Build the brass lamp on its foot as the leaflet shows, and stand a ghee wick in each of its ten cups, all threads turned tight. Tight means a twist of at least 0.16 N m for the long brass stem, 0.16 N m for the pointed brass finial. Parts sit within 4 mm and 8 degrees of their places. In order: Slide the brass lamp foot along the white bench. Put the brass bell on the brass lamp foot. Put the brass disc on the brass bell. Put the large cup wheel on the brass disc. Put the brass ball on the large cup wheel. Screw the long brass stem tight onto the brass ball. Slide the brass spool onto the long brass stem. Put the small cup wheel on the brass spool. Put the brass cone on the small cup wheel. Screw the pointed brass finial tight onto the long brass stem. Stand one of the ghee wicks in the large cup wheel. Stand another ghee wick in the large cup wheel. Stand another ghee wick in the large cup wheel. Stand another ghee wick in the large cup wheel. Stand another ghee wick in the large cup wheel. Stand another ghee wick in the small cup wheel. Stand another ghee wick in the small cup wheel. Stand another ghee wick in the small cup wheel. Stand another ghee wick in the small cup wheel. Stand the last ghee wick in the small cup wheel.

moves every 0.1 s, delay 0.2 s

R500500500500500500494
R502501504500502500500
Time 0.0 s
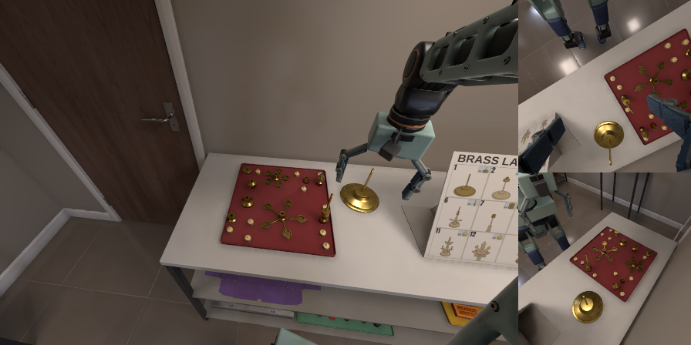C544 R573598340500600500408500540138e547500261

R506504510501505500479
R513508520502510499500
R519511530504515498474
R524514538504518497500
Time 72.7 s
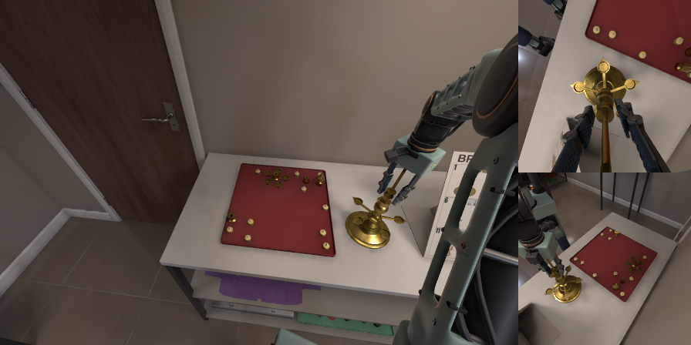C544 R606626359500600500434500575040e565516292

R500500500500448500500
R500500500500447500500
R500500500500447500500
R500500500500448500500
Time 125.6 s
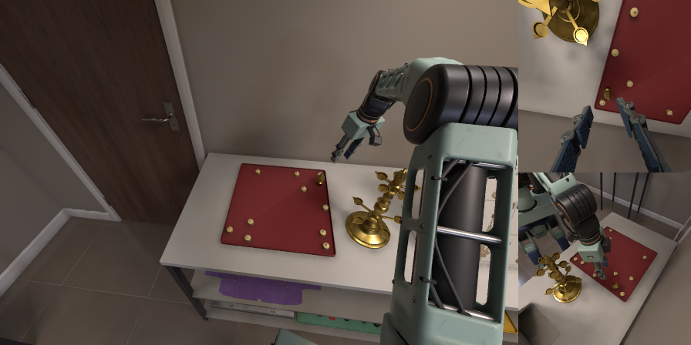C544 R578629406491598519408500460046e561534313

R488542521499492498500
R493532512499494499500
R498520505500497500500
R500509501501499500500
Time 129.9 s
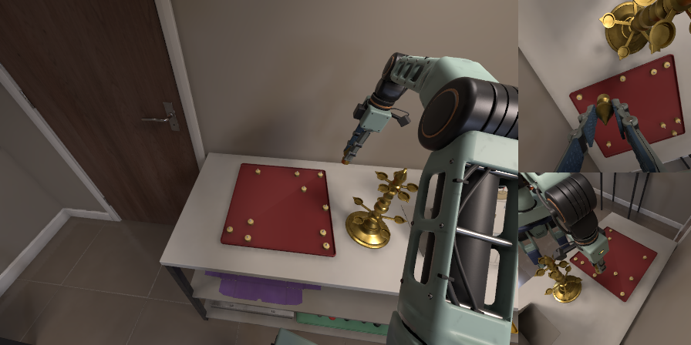C544 R586612394484599503484501401029e572532307

R521464465499472500500
R522465465500473500500
R522466464500474501500
R523467463499474500500
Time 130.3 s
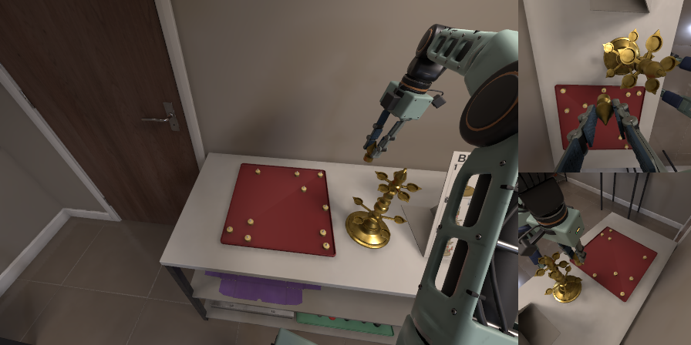C544 R595597378484599496526500403029e576524298

R520474467499476500500
R516483474499481500500
R511493483499487500500
R506500491500493500500
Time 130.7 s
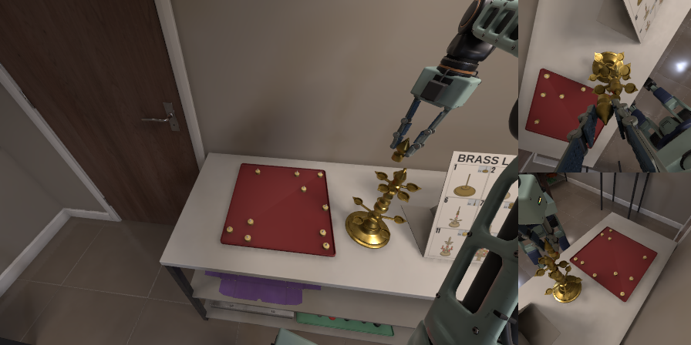C544 R603584363486599490559500419029e577519290

R502503496
R501502498500498500500
R501501499
hold
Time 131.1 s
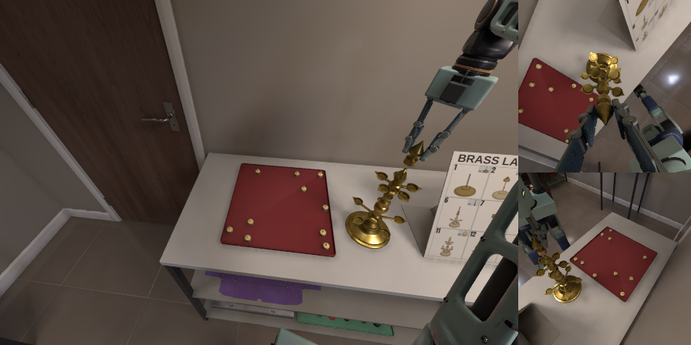C544 R606584359487599489566500425029e578518288

hold
hold
R500502501
R501505501499500501500
R501507500
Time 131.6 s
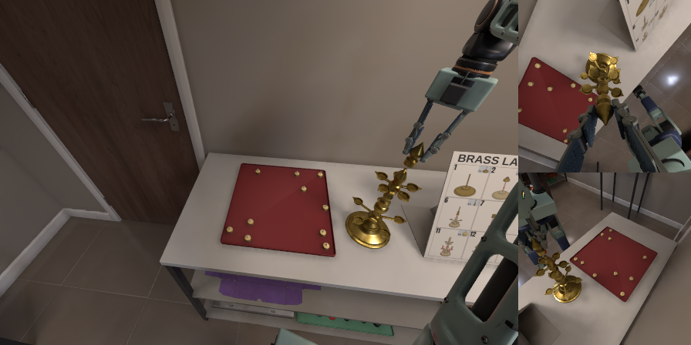C544 R606585359488599489567500426029e578518288

R500507500
R499507500
R500507500
R500506500
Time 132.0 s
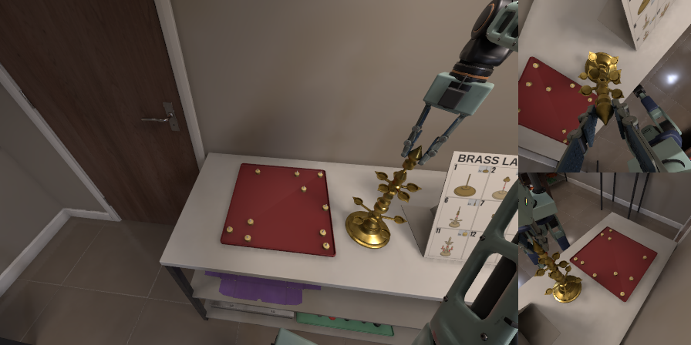C544 R606588360487598488567500426029e579519289

R500504500
R500503500
R500503500
hold
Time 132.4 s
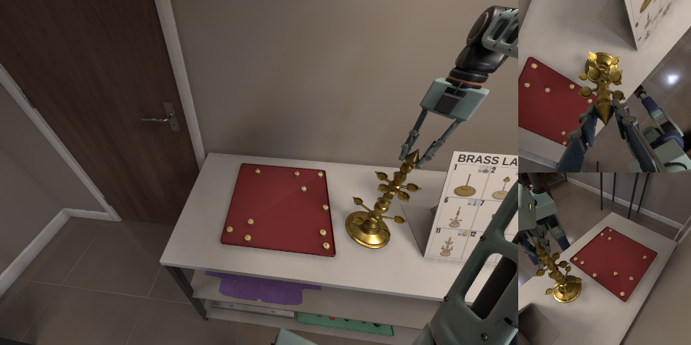C544 R606591360487598488567500426029e579519289

hold
R501500499500516500500
R502500499500533500500
R502500499500539500500
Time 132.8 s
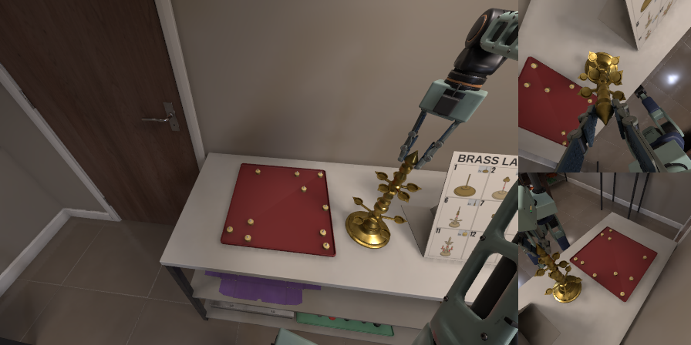C544 R606591360486598488565500424029e579519288

R501500499500539500500
R501500499500539500500
R501500499500539499500
R501500499500538499500
